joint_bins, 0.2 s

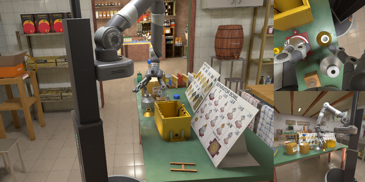R joints -10 47 19 122 -48 46 -92, 372 125 140, -24 -28 -93, -77 64 1, 50, tips 0 -38 176, 30 125 157, 0 36 178, -30 125 157. Torso joints 922. Base. Camera -268 -1088 629, 37 87 -32, 91 -41 -4

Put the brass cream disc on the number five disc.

116 132 127 128 116 134 120 84 128 128 128 128 128 128 128 128 128 128 128 128 128 128 128 128
